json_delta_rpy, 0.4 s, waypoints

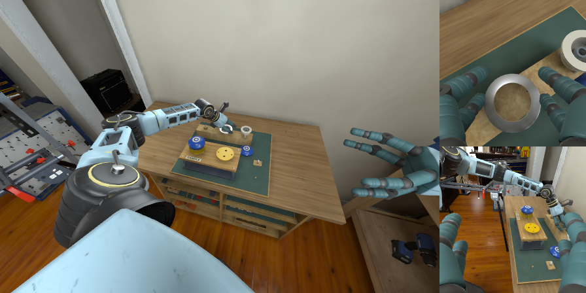R 445 -43 370, -30 94 -16, 95 32 8, 112, tips 19 -66 131, 19 66 131, -19 66 131, -19 -66 131. L 623 434 104, 65 -10 -75, -15 -99 0, 56, tips 19 36 131, 19 -36 131, -19 -41 131, -19 41 131. Camera 115 54 610, 52 45 -73, 65 -76 0

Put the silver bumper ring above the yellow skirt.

{"right": {"position": {"x": 0.1, "y": -0.1, "z": 0.0}, "rotation": {"roll": 0.1, "pitch": -0.1, "yaw": 0.0}}, "left": {"position": {"x": 0.4, "y": 0.4, "z": 27.6}, "thumb": {"thumb_x": 0.0, "thumb_y": 0.1, "thumb_z": 0.3}, "index": {"index_x": 0.0, "index_y": -0.4, "index_z": 0.0}, "middle": {"middle_x": 0.0, "middle_y": 14.2, "middle_z": -0.8}, "ring": {"ring_x": 0.0, "ring_y": -14.1, "ring_z": -1.0}}}
